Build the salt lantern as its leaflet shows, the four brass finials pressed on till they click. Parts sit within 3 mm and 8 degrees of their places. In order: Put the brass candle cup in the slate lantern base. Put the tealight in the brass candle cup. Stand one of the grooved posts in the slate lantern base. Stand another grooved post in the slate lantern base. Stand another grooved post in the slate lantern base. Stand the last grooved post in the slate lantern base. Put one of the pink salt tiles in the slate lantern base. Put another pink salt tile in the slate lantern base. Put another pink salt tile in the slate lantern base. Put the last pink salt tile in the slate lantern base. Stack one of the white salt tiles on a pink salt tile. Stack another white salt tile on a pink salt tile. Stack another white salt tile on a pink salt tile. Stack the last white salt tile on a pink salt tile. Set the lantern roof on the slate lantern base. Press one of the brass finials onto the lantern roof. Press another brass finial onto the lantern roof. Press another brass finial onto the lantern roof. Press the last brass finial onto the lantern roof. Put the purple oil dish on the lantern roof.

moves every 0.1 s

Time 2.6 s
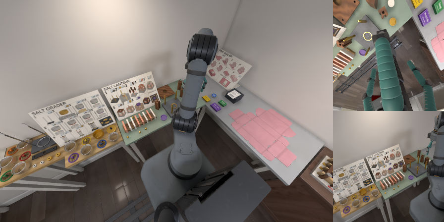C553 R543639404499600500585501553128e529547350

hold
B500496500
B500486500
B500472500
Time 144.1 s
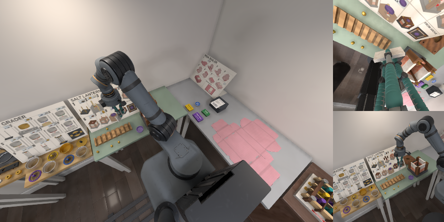C553 R418663365499600499477500597020e457556336

R550478535500530499500e532486510
R550480535500529499500
R550483535500527499500
R549486535500525499500
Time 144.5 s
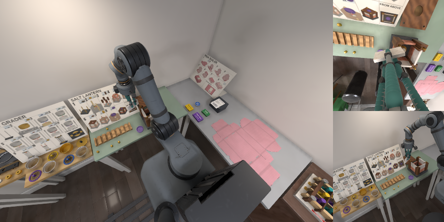C553 R439655380499600499519501598020e471551341

R547491533500521500500
R542496530500518500500
R534504525500514499500
R527510520500510499500
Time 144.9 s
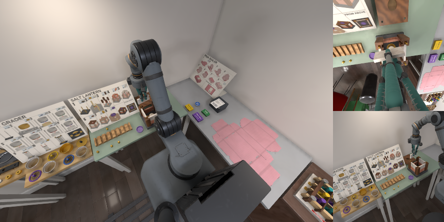C553 R456655392499600499542502591020e481551348

R517515513500507500500
R509517506501505500500
R504514502
R500509500
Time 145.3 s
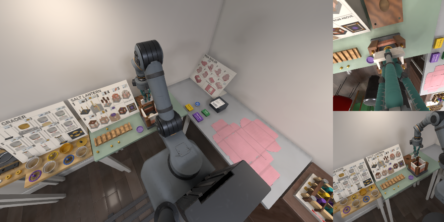C553 R460661395499600499547501588020e483553352

hold
hold
hold
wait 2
R499503500
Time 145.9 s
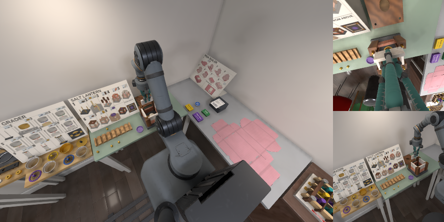C553 R459662395499600500547501588020e482553353

R499506499
R499510499500499499500
R499512499
R499512500
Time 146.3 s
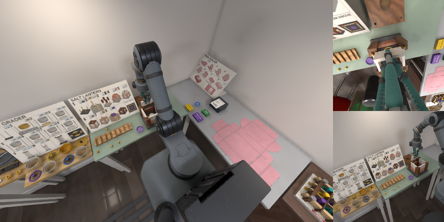C553 R459666395500600499547500588020e481555354

R500511500
R501514500
R500518500
R499520500
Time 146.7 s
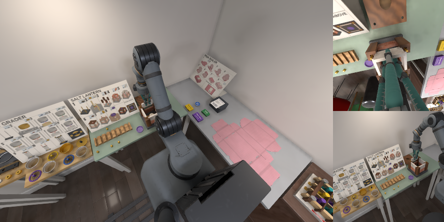C553 R459672395500600499547500588020e479558357

R499518500
R500515499
R500512499
R499508499
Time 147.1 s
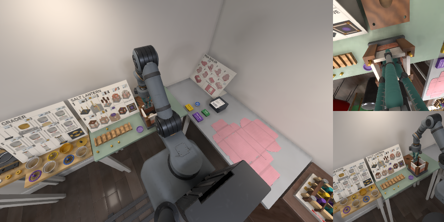C553 R459679395500600500547500588020e477561360

R499504500
R499502500
hold
hold
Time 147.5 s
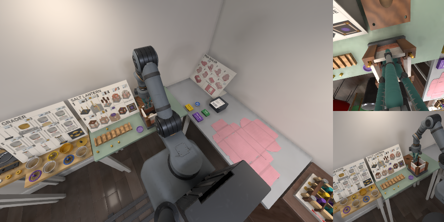C553 R459680395500600500547500588020e477562361

R500501499500500500510
hold
R500501500
hold
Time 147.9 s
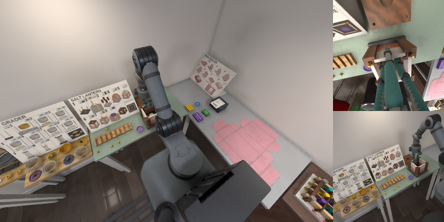C553 R459680395500600500547500588030e477561361

R500497500
R500491500
R500482501
R500471503
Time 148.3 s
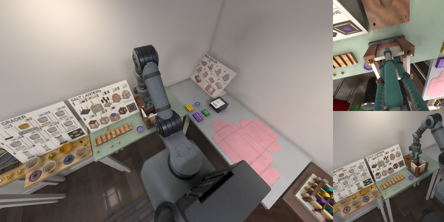C553 R459676395500600500547500588030e478559359

R498468509
R496473520
R494486530500501499540
R492502537500501499540
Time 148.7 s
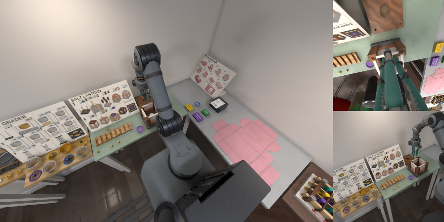C553 R457665402500600500547500588030e479559359

R491520538500500500540
R492537535500500501540
R495546527501501501540
R496549518501501501540
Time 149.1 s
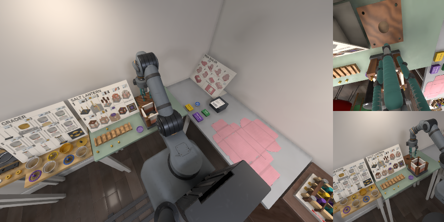C553 R454679416500600499548501588061e476574371

R497544510501500501536
R499536505
R500526503
R500517502
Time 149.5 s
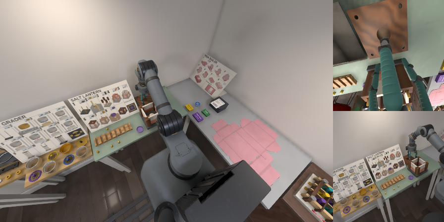C553 R453694419500600499548501588097e474586377

R499509501
R499504500501500500500
hold
hold
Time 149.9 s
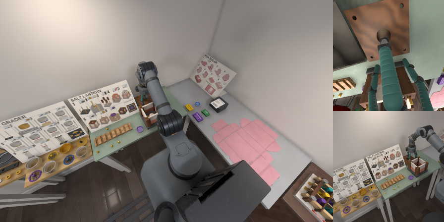C553 R453697419500600500548500588097e474587377

hold
hold
R500503499
R499507499500501500500
R499511499
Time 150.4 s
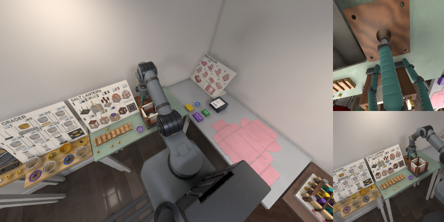C553 R453698419500600500548500588097e473588377

R499512500
R500510500
R500506500500500501500
hold
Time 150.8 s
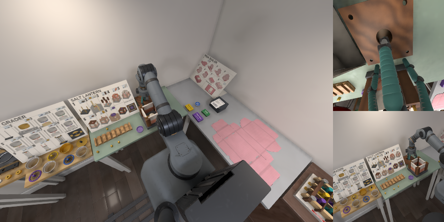C553 R453702419500600500549500587097e473590378

hold
R500500500
R500501500500500500473
hold
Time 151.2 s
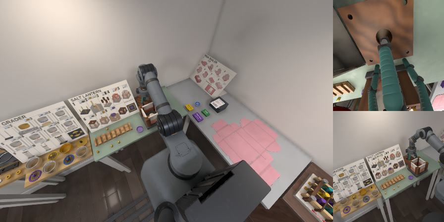C553 R453702419499600500549501587094e473590378

R500500500
hold
hold
hold
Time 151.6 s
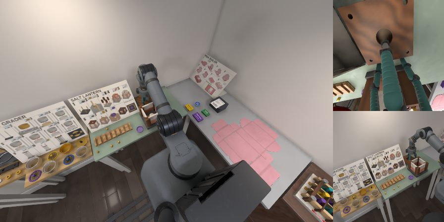C553 R453702419499600500549501587079e473590378

hold
hold
hold
hold
R500494500
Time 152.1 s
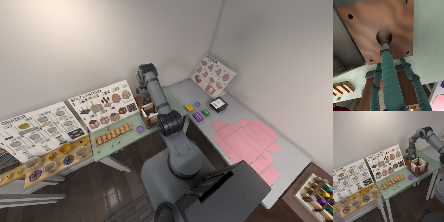C553 R453702419499600500549501587078e473590378

R500486500
R500474500
R500462500
R500450500
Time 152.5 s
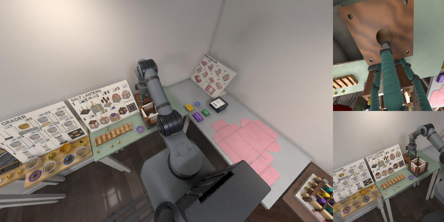C553 R453689419499600500549500587078e474583376

R501441500
R501437500
R501436500
R501436499
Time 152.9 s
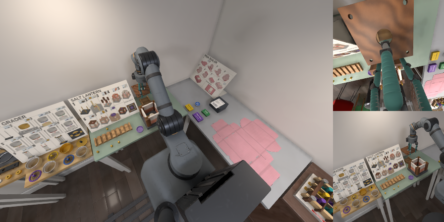C553 R453663419499600500548501588078e478570369

R501435498
R502435496
R503436494
R505437490
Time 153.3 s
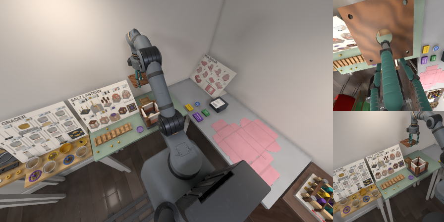C553 R454635417499600500548501588078e481563364

R506438487
R508439482499501499500
R510442476
R513448469
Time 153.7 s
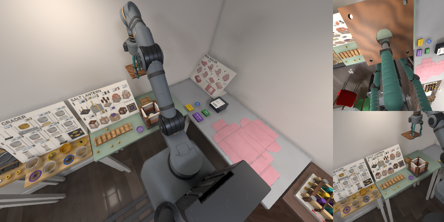C553 R457609408499600500548500587078e483559360

R516456462
R518472456
R519489454e528468452
R519509456e533474452
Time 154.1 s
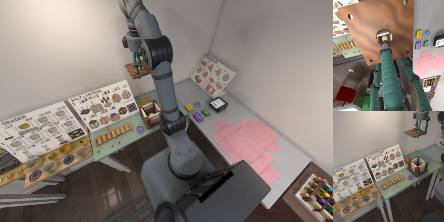C553 R465600391499600500549500587078e491547345

R518525460e533481455
R515540464e529488462
R512549469499499500500
R510556475
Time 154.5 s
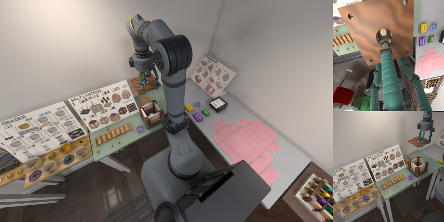C553 R471618376500600500548500588078e503541328

R508559481
R505560486
R504560490500500501500
R503556493
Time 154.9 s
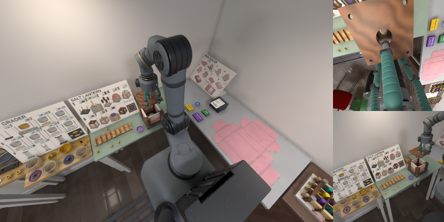C553 R474644371500600499549501587078e503541328

R502549496
R501540498
R500532500
R500522500
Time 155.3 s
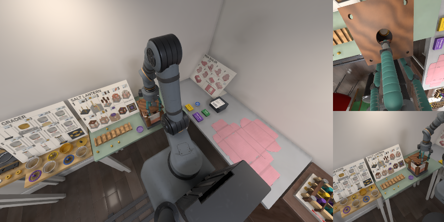C553 R474661370500600499549501587078e497543336

R500513500500499501500
R500506500
hold
hold
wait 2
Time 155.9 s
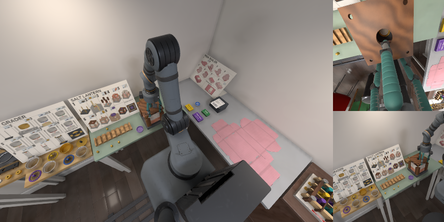C553 R474663370499600499548502588078e496544339

R500503500501500500500
R500507501
R500510500501500500500
R500512500
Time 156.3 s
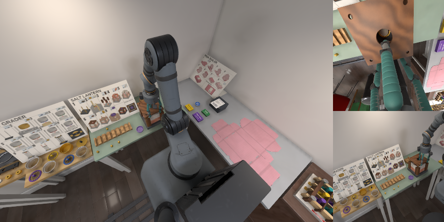C553 R474666370499600500548501588078e494545340

R500512500501500500500
R500511500
R500511500
R500511500
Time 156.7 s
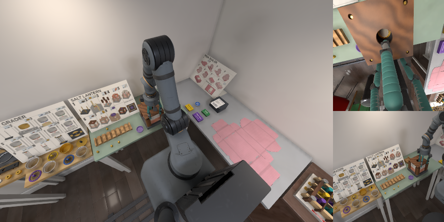C553 R475671370499600500548500588078e492547344

R500508500
R500505500
hold
hold
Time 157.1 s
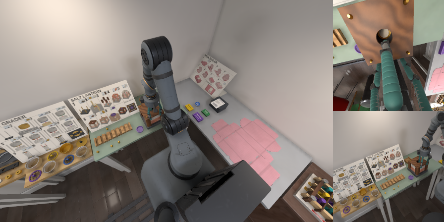C553 R475674370499600500548500588078e490548346

hold
R500500501500500500515
hold
hold
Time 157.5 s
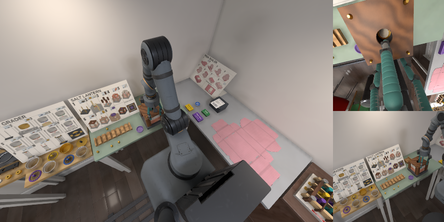C553 R475674370500600500548500588083e490548346

hold
hold
hold
hold
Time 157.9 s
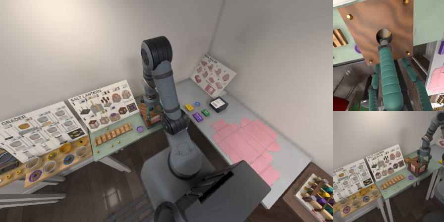C553 R475674370499600500548500588093e490548346

R500495499
R500488499
R498479498
R493474496
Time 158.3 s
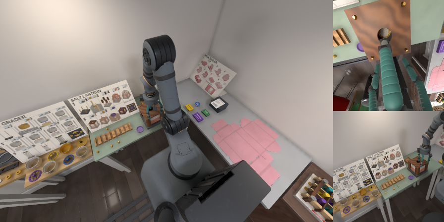C553 R474667369499600500548500587093e493546342

R483478490
R472486483500500499460
R461498476500500499460
R453507471500500500460
